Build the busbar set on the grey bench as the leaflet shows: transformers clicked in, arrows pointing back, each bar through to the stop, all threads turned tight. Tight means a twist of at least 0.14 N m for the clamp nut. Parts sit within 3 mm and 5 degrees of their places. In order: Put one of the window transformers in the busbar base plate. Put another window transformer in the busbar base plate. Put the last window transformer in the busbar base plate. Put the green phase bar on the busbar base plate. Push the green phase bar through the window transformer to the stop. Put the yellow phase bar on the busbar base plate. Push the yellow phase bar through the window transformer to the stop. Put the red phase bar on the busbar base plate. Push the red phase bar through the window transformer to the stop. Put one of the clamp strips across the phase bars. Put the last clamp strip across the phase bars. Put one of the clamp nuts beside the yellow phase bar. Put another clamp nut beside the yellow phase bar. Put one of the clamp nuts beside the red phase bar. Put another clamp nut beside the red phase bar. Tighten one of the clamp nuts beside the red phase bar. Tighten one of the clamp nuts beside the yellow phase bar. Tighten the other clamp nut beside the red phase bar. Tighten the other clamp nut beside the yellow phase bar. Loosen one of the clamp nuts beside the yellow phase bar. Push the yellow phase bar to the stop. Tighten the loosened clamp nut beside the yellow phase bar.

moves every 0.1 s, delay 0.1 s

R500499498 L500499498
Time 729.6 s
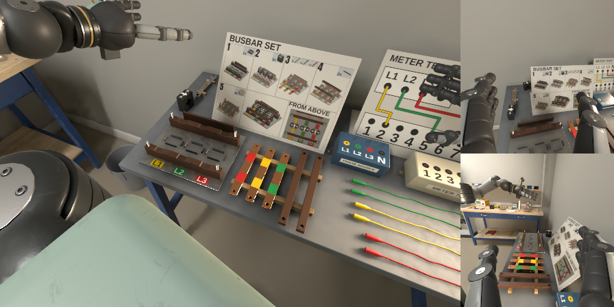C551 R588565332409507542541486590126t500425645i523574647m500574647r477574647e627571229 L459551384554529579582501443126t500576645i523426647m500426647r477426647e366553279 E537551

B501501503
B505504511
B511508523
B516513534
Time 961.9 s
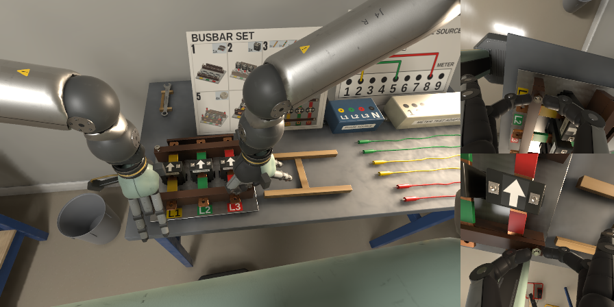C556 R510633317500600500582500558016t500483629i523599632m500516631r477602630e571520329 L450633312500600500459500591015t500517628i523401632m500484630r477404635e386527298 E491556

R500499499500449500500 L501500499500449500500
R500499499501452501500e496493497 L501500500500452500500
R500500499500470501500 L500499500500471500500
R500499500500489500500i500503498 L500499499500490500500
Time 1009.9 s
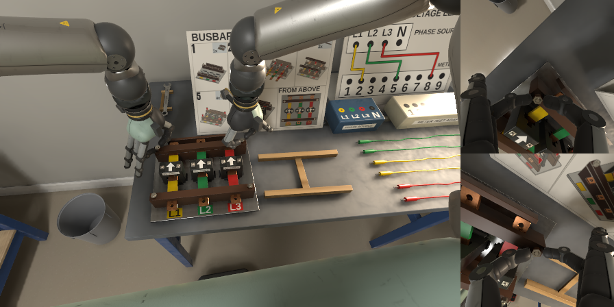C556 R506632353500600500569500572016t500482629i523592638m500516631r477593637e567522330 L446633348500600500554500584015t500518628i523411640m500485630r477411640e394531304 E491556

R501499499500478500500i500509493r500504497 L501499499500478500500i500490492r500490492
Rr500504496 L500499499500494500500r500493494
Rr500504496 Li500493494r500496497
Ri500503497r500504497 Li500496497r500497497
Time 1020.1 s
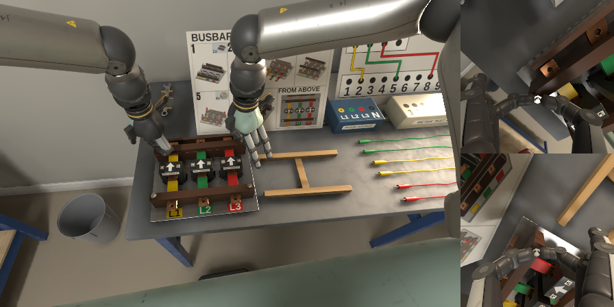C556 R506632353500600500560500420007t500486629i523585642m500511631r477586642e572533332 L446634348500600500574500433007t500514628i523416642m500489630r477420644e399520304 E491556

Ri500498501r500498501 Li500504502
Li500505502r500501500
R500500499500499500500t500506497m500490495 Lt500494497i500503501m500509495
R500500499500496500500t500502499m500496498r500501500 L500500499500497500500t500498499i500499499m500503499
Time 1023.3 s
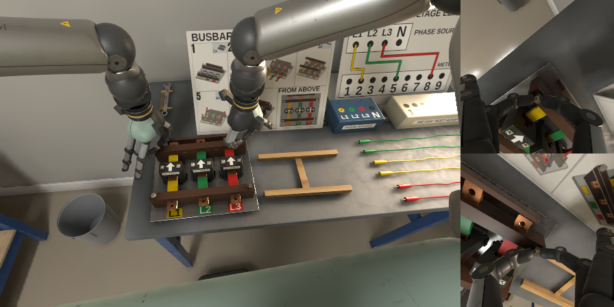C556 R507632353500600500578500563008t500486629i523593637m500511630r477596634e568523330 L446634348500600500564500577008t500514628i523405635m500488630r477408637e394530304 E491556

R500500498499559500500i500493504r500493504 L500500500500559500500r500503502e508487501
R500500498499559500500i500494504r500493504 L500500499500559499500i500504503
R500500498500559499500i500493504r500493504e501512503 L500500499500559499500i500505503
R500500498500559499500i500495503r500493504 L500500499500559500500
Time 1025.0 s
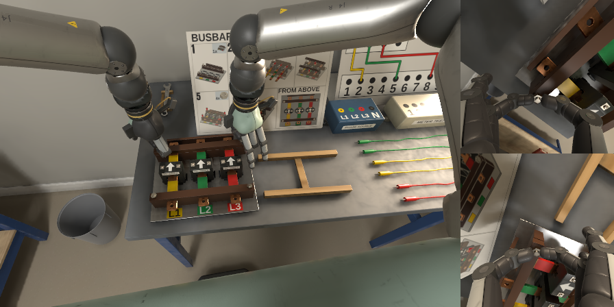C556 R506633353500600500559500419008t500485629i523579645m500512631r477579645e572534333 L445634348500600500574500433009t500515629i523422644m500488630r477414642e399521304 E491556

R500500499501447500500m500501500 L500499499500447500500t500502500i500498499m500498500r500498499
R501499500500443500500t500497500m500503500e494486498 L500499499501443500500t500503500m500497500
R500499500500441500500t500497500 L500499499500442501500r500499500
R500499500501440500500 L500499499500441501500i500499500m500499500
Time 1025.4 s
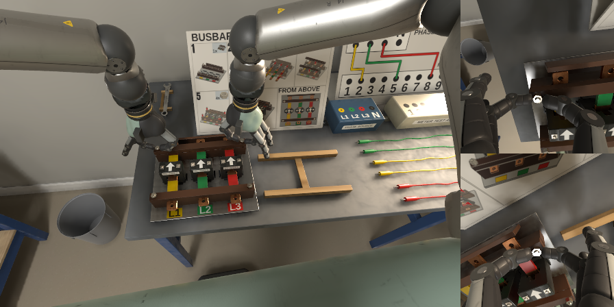C556 R506633353500600500598500481013t500483629i523579645m500514631r477579645e570529332 L446634348500600500600500500014t500517629i523420644m500485630r477412641e396525304 E491556

R500499499501441501500t500499500i500508495r500509495 L501499499500441500500t500500499i500493497r500496497
R500499499500441501500t500501500i500514492r500516491 L501499499500441500500t500499500i500488494r500491494e496511501
R501499499500442500500i500516491r500516490 L501499499500442501500i500487492r500489491
R501499500501455500500i500515490r500514490 L501499498500454501500i500488492r500491493
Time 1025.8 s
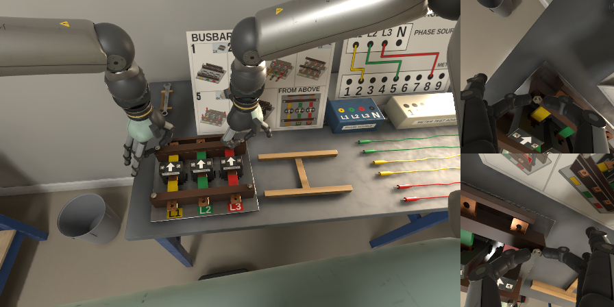C556 R506633353500600500577500564016t500482629i523586641m500515631r477586641e568524330 L446634348500600500563500577016t500518628i523413641m500484630r477409638e394531304 E491556

R500499499500478500500i500510492r500509493 L500500498500478500500i500491493r500493494
R500499499500494500500i500506495r500506495 L500500499500494500500i500493494
Ri500503497r500504497 Lr500497498
Ri500504496 L501499499i500497497
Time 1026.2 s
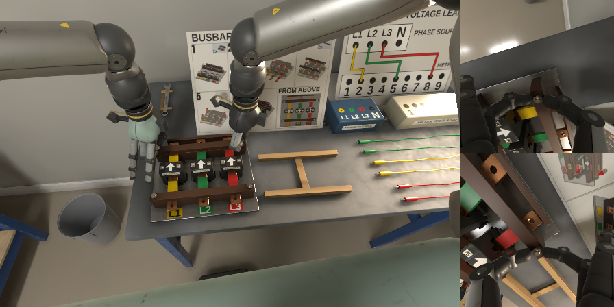C556 R506633353500600500544500590015t500483629i523599632m500515631r477600631e566521330 L446634347500600500526500597015t500517629i523401632m500484630r477399631e393534304 E491556

Ri500503497
Rt500502500m500498500 Lt500499500m500501500
R500499499500501500500t500505500m500495500 L500499499501501500500t500495500m500505500
R500499499500502500500m500495500 L500499499501502500500
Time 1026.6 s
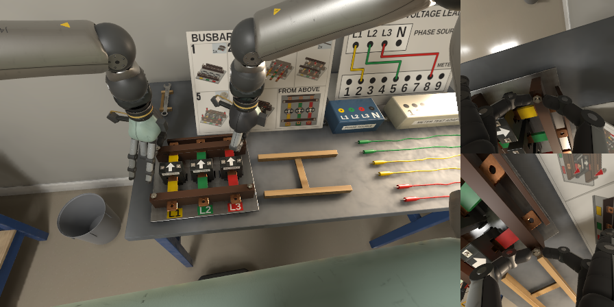C556 R506633353500600500544500590015t500483629i523600632m500515631r477603629e566521330 L446634347500600500526500597015t500517629i523398629m500485630r477399631e393533304 E491556

R501500499500503500500t500499500m500495500 L500499499500503500500m500505500
R501500499500504500500t500500499i500503498m500498498 L500499499500505500500t500500499m500502498
R501500499500507500500t500504498i500501499m500493496r500498502 L500500499500508500500t500497497i500504503m500507495r500501501
R500500499500512500500t500507496i500497503m500489493r500494505 L500500499500511500500t500494496i500506505m500511493r500504503
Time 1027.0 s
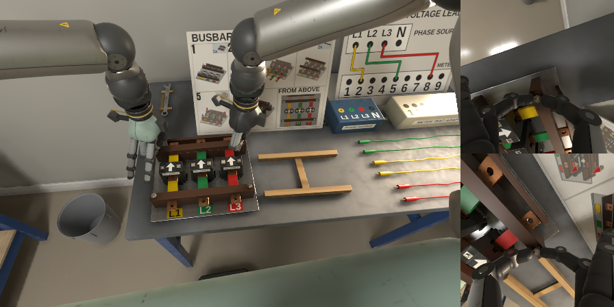C556 R506633353500600500548500588010t500484629i523600631m500511631r477603629e567521330 L446634348500600500531500595009t500514629i523398629m500487631r477399631e393533304 E491556

R500499499500520500500t500508496i500494505m500488493r500492506 L501499499500520500500t500493496i500506505m500512494r500507506
R500499499500530500500t500508496i500494505r500493505e501504501 L501499499500530500500t500493496i500506505m500512494r500507505
R500499499500543500500i500494505r500494505 L500499499500543500500t500492496i500506505r500506505e506490501
R500499498500553500500i500493505m500487493r500493504 L500499499500553499500i500507504r500507505
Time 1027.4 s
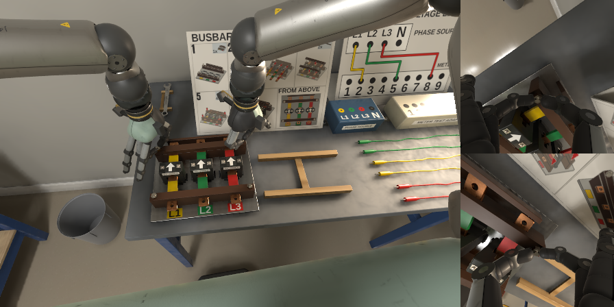C556 R506633353500600500572500570008t500485628i523596635m500511630r477595635e567523330 L446634348500600500557500582008t500514628i523404634m500488630r477405636e394532304 E491556

R500499498500558500500r500493504 L500499499500558499500i500507504r500507504
R500500498500559500500r500496503 L500500499500559500500i500507504m500512493r500504503e508488501
R500500498499560500500i500496502 L500500499500560500500i500507504r500503502
R500500498499559500500 L500500499500559500500i500506503r500503502
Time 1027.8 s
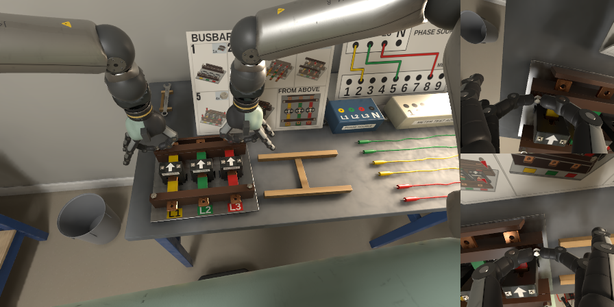C556 R506633353500600500600500493007t500486629i523590639m500511631r477585642e570528331 L446634348500600500599500512008t500514629i523412640m500488630r477413641e396526304 E491556

R500500498500559500500i500496502 L500500499500559499500i500506503r500500499
R499500498500555500500i500495503e500510502 L500500499500554499500i500505503r500499499e510487500
R499500499499534500500i500494503 L500500499500534500500r500501500
L500500499500513500500i500503502r500505502
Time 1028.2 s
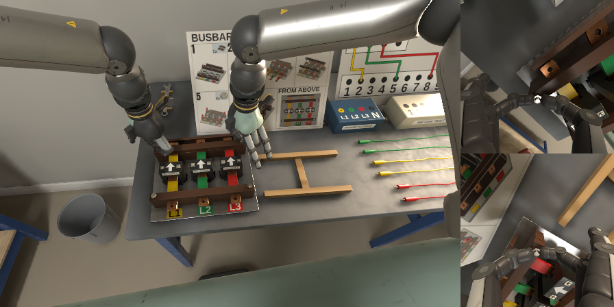C556 R506633353500600500554500416007t500486629i523584643m500511631r477589640e572534332 L446634348500600500570500428008t500514629i523420644m500488630r477414641e400519304 E491556

R500500499500502500500
Ri500497501 Lr500505502
Lr500504502
R500500499500499499500t500506497m500490495 Lt500494496m500509495r500502501
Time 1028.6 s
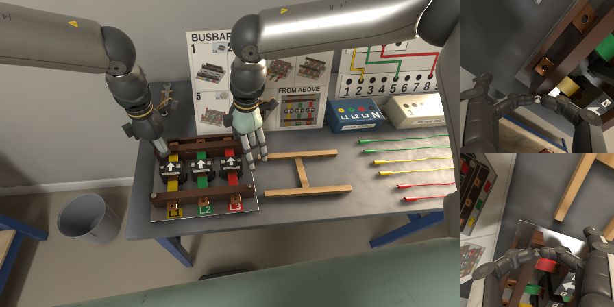C556 R506633353500600500550500414007t500486629i523580644m500511631r477589640e572534332 L446634348500600500566500425008t500514629i523422645m500488630r477419644e401519304 E491556

R500500499500496499500t500502499i500501500m500496498 L500500499501497500500t500498499m500503499r500499500
R500500499500491500500t500499500i500502499m500501500 L500500499501491500500t500501500m500500501r500498499
R500500499500478500500 L499500499500477500500m500499500r500498499
R500500499500463500500t500498500m500501500 L499499499500463500500t500501500
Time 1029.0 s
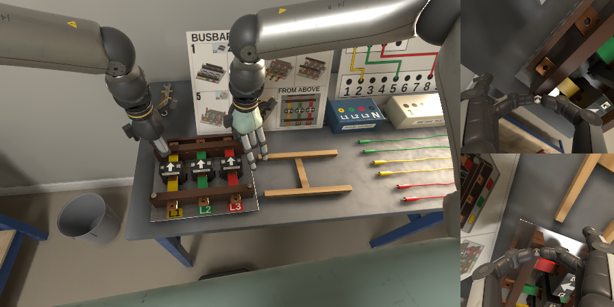C556 R506633353500600500559500420009t500486628i523579644m500512631r477589640e571533332 L446634348500600500574500432009t500515629i523422646m500488631r477420644e399521304 E491556

R500499499501451500500m500501500 L500499499500452500500t500501500m500499500
R501499499501445501500t500497500m500503500 L500500499500445501500t500503500m500498500
R501499500500442500500t500497500e494487498 L500499499500442501500m500497500
R501500500500440500500 L500499499500440500500
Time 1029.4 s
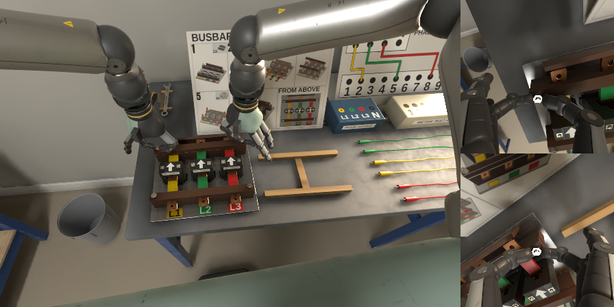C556 R506632353500600500595500470012t500484629i523580644m500514631r477589640e571530332 L446634348500600500599500488012t500516629i523422646m500486631r477419644e397525304 E491556

R499499500501440500500t500499500i500509495r500506496 L500499499500440500500i500494497m500499500r500495497
R500499499501441500500t500501500i500513492 L500499498500441500500i500486492r500487493e498512502
R500499500500441501500i500513492m500501500 L501499498500441501500t500499500i500485491r500484490
R500499500500445501500i500511493r500504496e491487497 L501499498500446501500i500485490r500487491
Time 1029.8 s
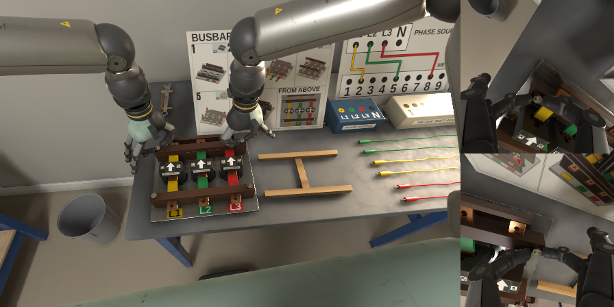C556 R507633353501600500583499555016t500482628i523587640m500515631r477592638e568524331 L446634348500600500571500570016t500518628i523417643m500484631r477413641e394530304 E491556

R501499500500465500500i500508495r500504497 L501500499500465500500i500488492r500492493
R501499499501488500500i500507494r500504496 L500500500500487500500i500491493r500493494
Ri500505496 L500499499r500493494
R500499499500500500500r500504497 Li500497497r500496496
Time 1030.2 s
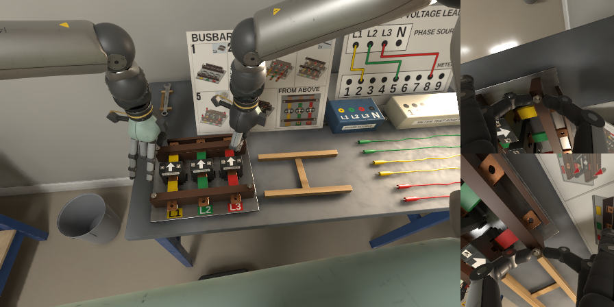C556 R507633353500600500544500590015t500483628i523599632m500516631r477594636e566520330 L446634348500600500526500597015t500517628i523401632m500484631r477402633e393533304 E491556

Ri500502498r500505496 Lr500498498
hold
Rt500501501m500498500r500507494 Lt500499500m500502500
R501499499500501500500t500505501m500495500 Lt500495500m500505500
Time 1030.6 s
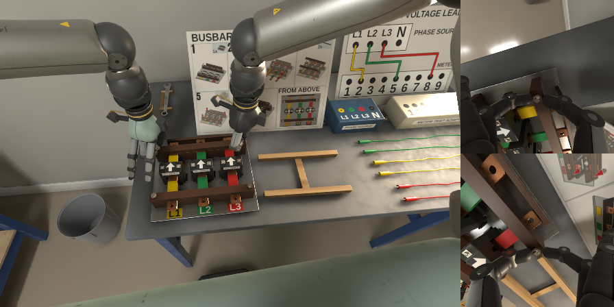C556 R506633353500600500544500590015t500483628i523600631m500516631r477596635e566520330 L446634347500600500526500597015t500517628i523398629m500484631r477398630e393533304 E491556

Rt500505500m500495500 L501500499501501500500
R500499499500501500500t500500499m500495500 L501500499501502500500m500505500
R500500499500502500500m500494500 L500500499500502500500t500498499i500500501m500506497
R501500499500502500500t500503498i500503497m500494497r500499501 Lt500490494i500503503m500518488r500504504
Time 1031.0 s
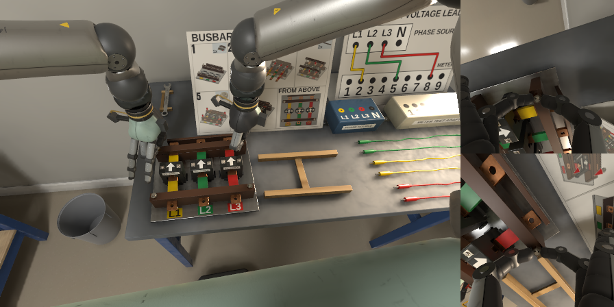C556 R506632353500600500545500589009t500485629i523598633m500512631r477602629e566520330 L446634348500600501528499596009t500514629i523398629m500487631r477398629e393533304 E491556

R501500499500502500500t500505498i500502498r500498502 L500500499500502500500t500483487i500506505m500527477r500506505
Ri500502498m500494496r500497502 Lt500481486i500506505m500530474r500506505
R500500499500502500500i500502498m500495497r500498502 L500499498500502500500t500480485i500506505m500532473r500506505
R500500499500502500500t500504499r500499501 L500499498500502500500i500506505r500506505
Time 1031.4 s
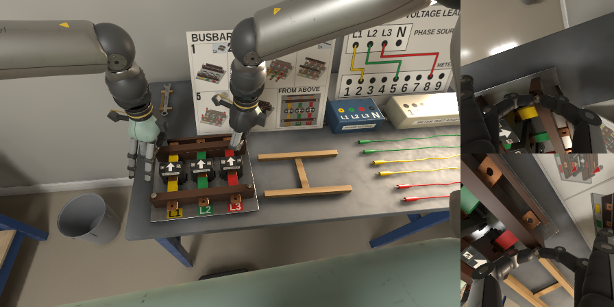C556 R506633353500600500548500588008t500485629i523596635m500511631r477600632e566521330 L446634348500600500530500595007t500513628i523403634m500488631r477403634e393533304 E491556

R500500499500502500500r500497502 L500500499500503500500i500507505r500507505
R500500499500503500500r500499501 L501500499500503500500i500507505
L501500499500502500500i500506504
R501500499500502500500r500499501 L501500499500502500500i500505503r500503502
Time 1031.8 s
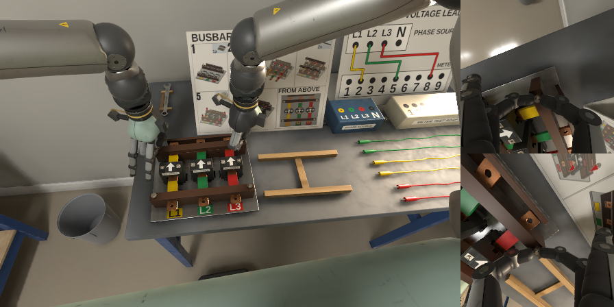C556 R506633353500600500551500586008t500486629i523595636m500511631r477599633e566521330 L446634348500600500534500594007t500513629i523410639m500488631r477411640e393533304 E491556

R501500499500503500500r500500499 L500500499500503500500r500504502
L500500499500503500500
R500500499500502500500r500500499 L500500499500503500500i500503501
R500500499501503500500r500499501 Lr500504502
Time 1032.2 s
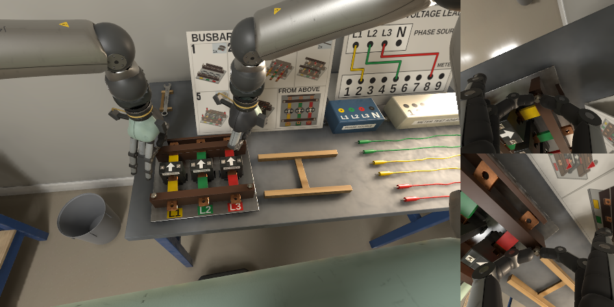C556 R506632353500600500553500585008t500486629i523595636m500511631r477598633e566521330 L446634348500600500537500593007t500513629i523415642m500488631r477415642e393533304 E491556

L500500499500502500500i500503502r500504502
R500500499500502500500 L500500499500503500500i500505502r500504502
R500500499500503500500t500504498i500504497m500492495r500498501 L501500499500503500500
R500500499500503500500 L501500499500502500500i500502501r500503501
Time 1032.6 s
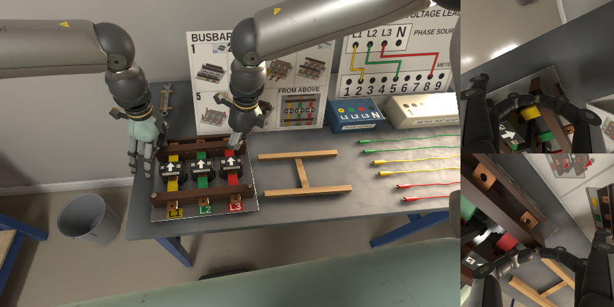C556 R506632353500600500557500582008t500486629i523595636m500511631r477597634e567521330 L446634348500600500540500592007t500513629i523420644m500488631r477419644e393533304 E491556

R500500499500502500500t500505498i500503498m500491495r500498501 L500500499500503500500i500501500
R500500499500503500500m500490494r500499501 L500500499500503500500
R500500499500504500500t500506497m500489493 L500500499500503500500
R500500499500504500500 L500500499500504500500
